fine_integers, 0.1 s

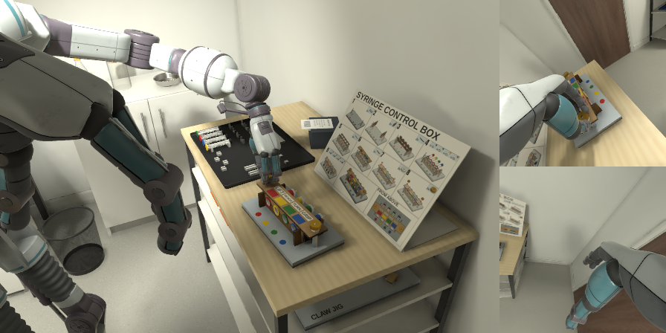R 591 -364 533, 0 0 -100, 100 0 0, 119, tips 21 -14 152, 30 130 154, 6 130 155. L 639 326 103, 0 0 -100, -51 86 0, 16, tips 23 -40 153, 33 -75 154, 9 -77 154. Base. Camera 769 -581 729, -16 82 -54, 99 14 -7
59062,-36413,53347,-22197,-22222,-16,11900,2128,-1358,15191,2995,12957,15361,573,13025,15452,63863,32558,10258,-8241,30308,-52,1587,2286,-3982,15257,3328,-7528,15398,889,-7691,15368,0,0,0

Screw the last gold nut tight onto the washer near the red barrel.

59082,-36395,53401,-22196,-22222,-29,11900,2124,-1353,15192,2996,12954,15362,572,13022,15453,64042,32528,10158,-2587,31387,5,103,2286,-6180,14470,3132,-6463,15023,839,-6704,14988,-2,8,-1
